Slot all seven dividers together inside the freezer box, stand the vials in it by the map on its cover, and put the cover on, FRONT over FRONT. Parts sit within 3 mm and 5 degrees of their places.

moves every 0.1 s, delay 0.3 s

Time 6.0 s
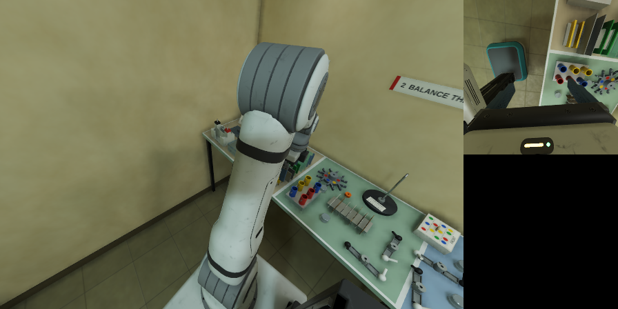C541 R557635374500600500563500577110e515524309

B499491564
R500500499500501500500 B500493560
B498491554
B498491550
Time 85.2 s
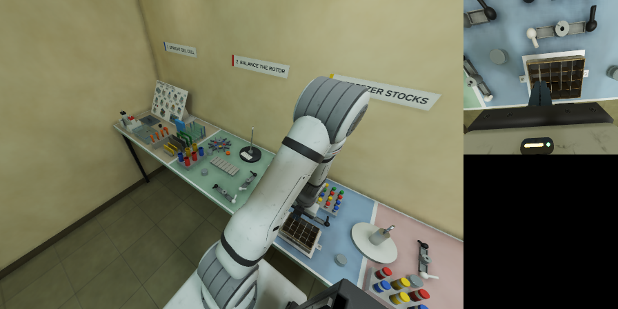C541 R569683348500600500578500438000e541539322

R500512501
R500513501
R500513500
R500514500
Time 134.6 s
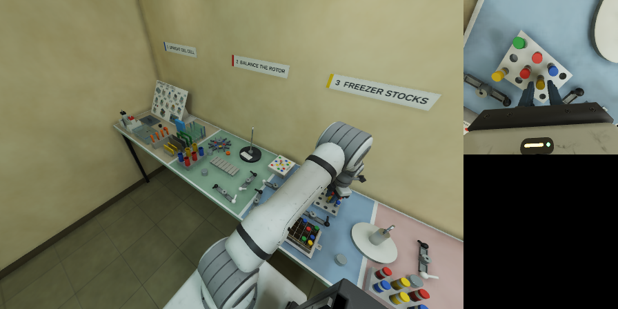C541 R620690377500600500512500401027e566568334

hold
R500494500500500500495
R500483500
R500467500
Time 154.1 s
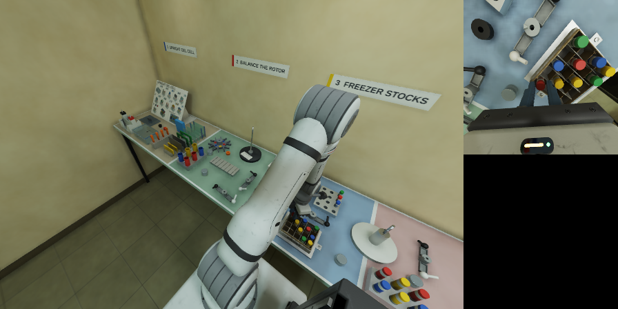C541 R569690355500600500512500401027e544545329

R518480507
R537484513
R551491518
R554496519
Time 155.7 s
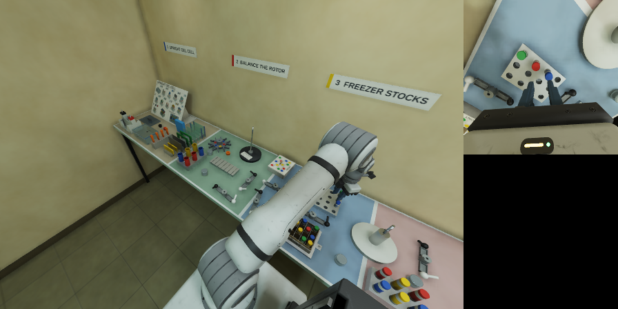C541 R628683377499600500512500401027e567569332

R500500500
hold
hold
R500506500
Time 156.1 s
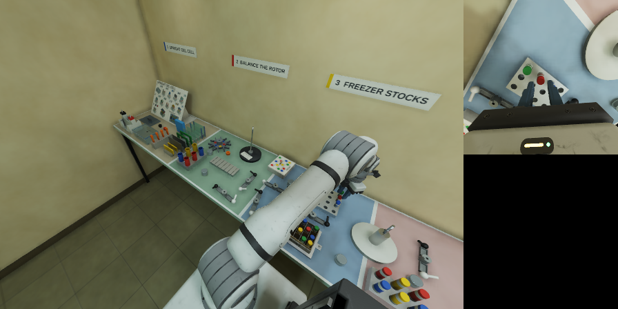C541 R634684379500600500512500401027e570574333

R500512501
R499516500
R500513500
R499507500
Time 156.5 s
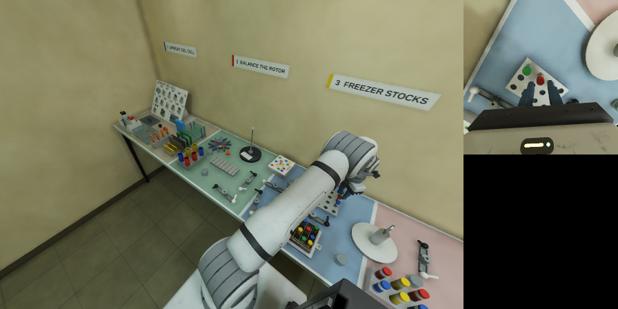C541 R634686379500600500512500401027e571575333

hold
hold
hold
R500500500500500500487
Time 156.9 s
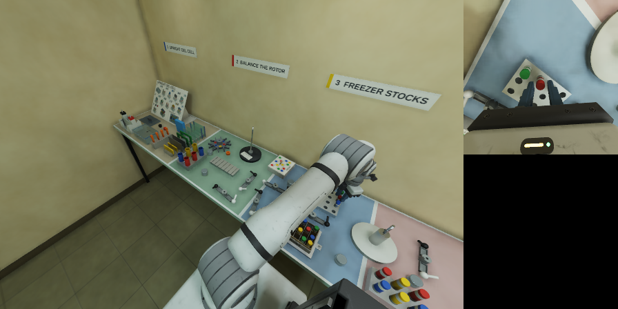C541 R634690379500600500512500401027e572578334

hold
hold
hold
R500500500500500500494
hold
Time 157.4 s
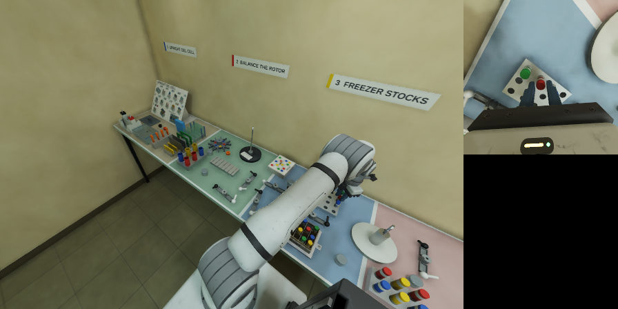C541 R634690379500600500512500401019e571578334

R500498500
R500489500
R500477500
R500460500
R497450498
R486452492
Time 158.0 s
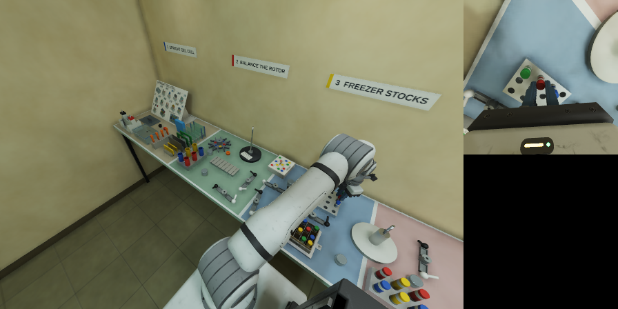C541 R634688379500600500512500401017e570575334

R472463483
R459479476
R452491471
R448498470
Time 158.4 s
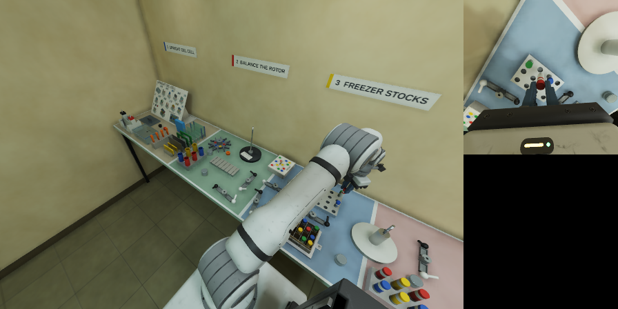C541 R631670377500600500512500401017e564561329

R448500469
R447500469
R448500469
R448500469
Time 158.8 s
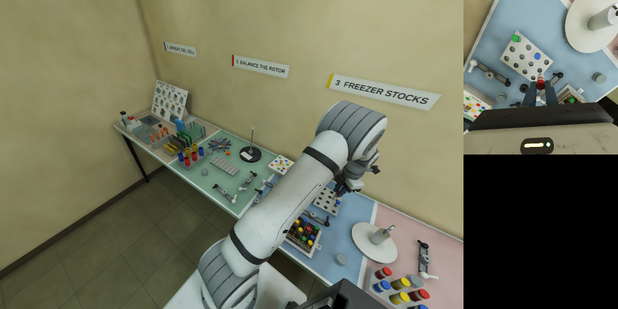C541 R614666367500600500512500401017e555549324

R448500469
R448500469
R448500470
R448501470
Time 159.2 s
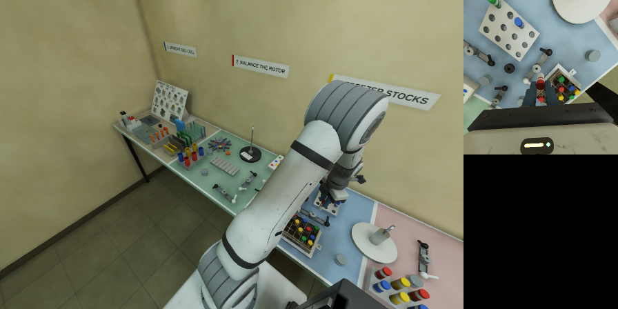C541 R591666353500600500512500401017e541535315

R451504471
R464517478
R479529487
R492531495
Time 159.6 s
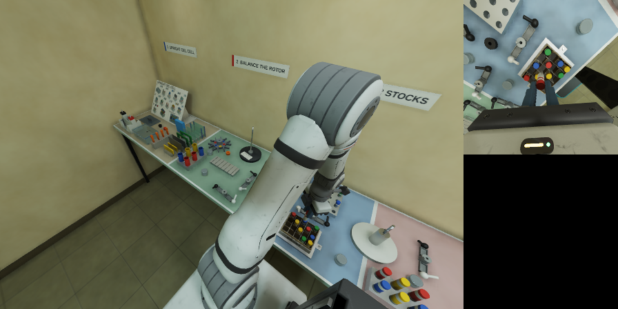C541 R573666342500600500512500401017e532529310

R497523499
R499511500
R500504500
hold
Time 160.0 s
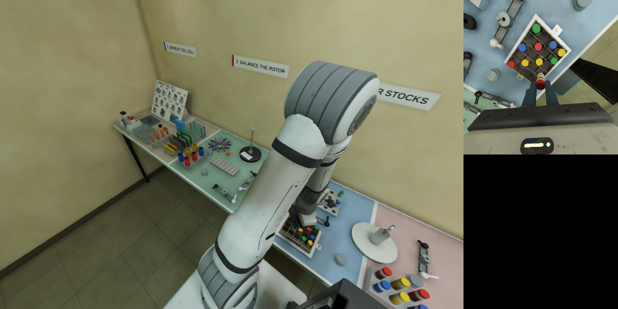C541 R562675335500600500512500401017e533531312

hold
hold
R500507500
R500516500
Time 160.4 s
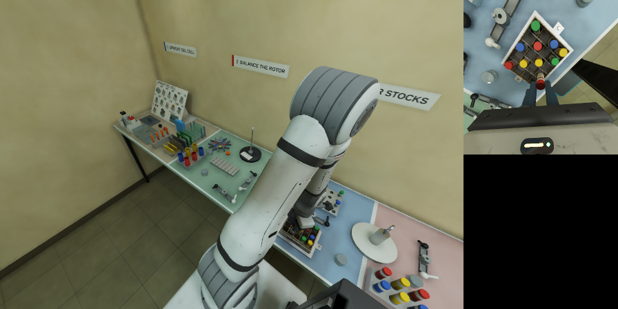C541 R562678335500600500512500401017e536532314

R500524500
R500525500
R500521500
R500514500
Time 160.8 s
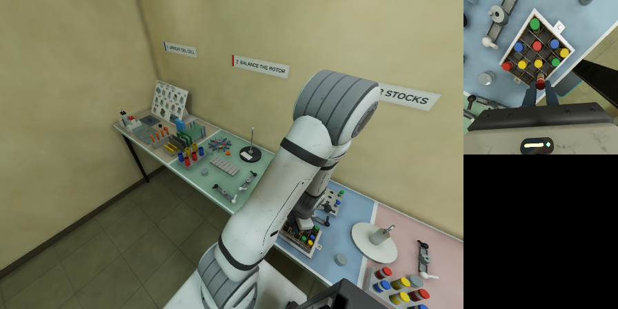C541 R562682335500600500512500401017e538534316

R500507500
hold
hold
R500501500500500500510
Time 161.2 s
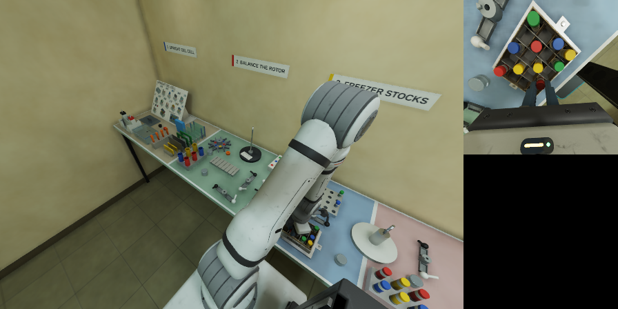C541 R562690335500600500512500401017e545540321

hold
hold
hold
hold
hold
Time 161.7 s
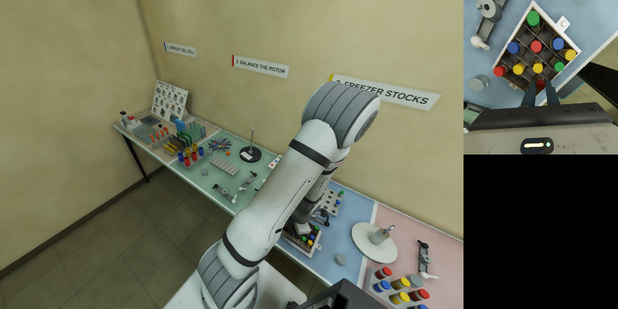C541 R562690335500600500512500401024e545540321

R500494500
R500486500
R510480506
R526482517
R542488528
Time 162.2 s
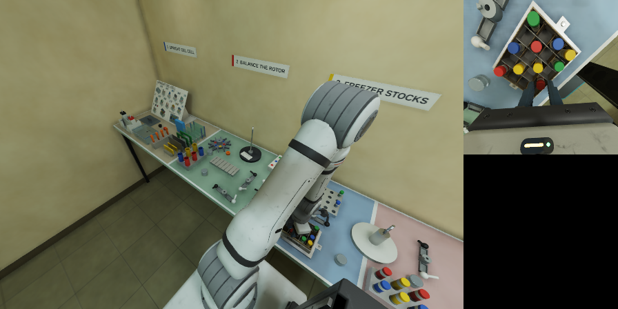C541 R562689335500600500512500401027e545540321

R548494531
R549498531
R548499531
R548500532
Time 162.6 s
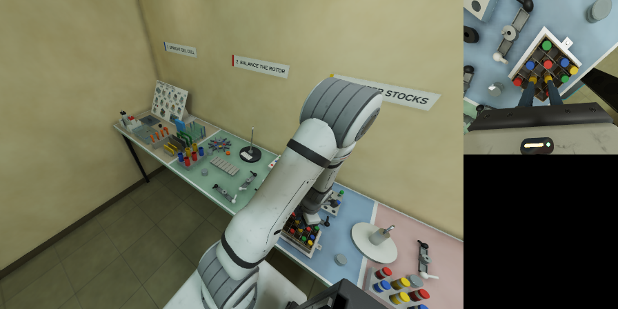C541 R574683343500600500512500401027e543538318

R548500532
R548500532
R548499532
R548499531
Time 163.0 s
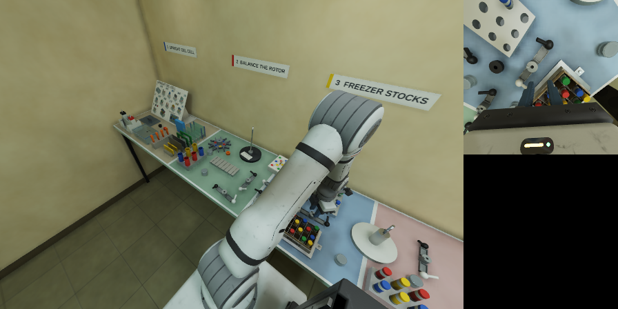C541 R593682356500600500512500401027e551545323

R548500531
R549500531
R549500532
R547500530
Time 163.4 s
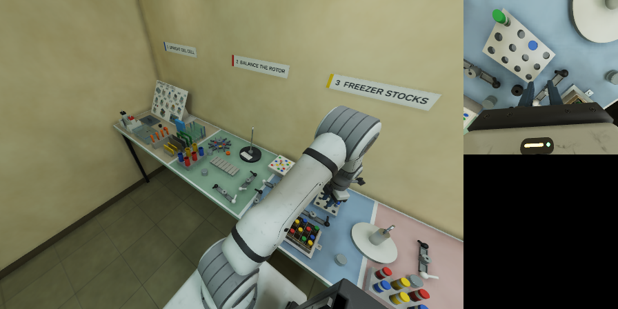C541 R612682368500600500512500401027e559555328

R543502528
R535503523
R524505516
R513504509
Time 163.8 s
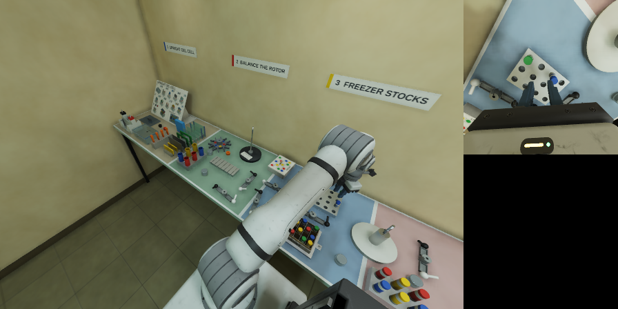C541 R631682381499600500512500401027e567570334

hold
hold
hold
hold
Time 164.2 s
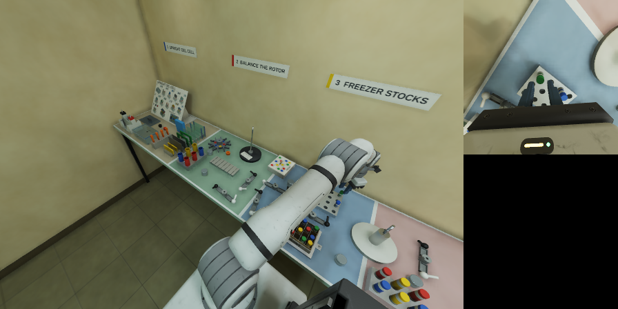C541 R640684386500600500512500401027e572583337

R500500500
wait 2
R500506500
R500512500
R500516500
R500513500
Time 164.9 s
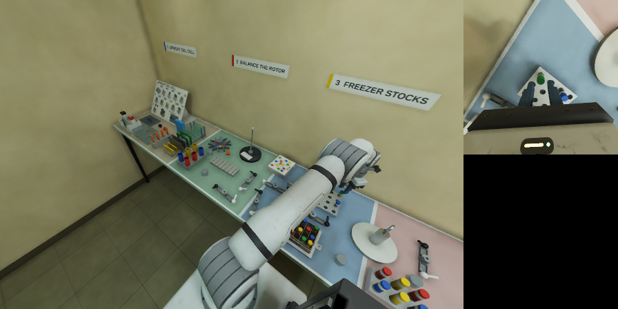C541 R640684386500600500512500401027e573583337

R500508500
hold
hold
hold
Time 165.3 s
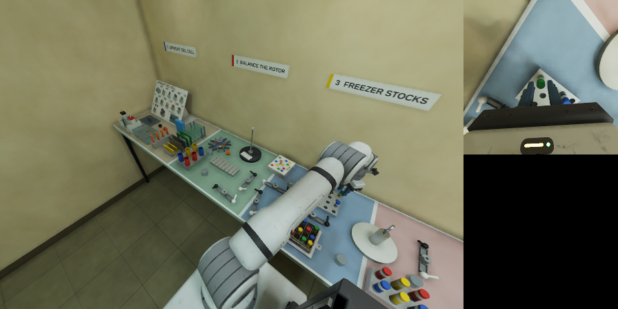C541 R640689386500600500512500401027e573586337

R500499500500500500487
hold
hold
hold
R500498500500500500494
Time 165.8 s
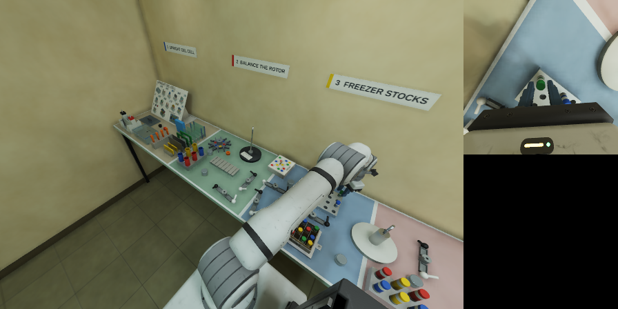C541 R640690386500600500512500401027e574587338

R500489500
R500477500
R499459500
R496449498
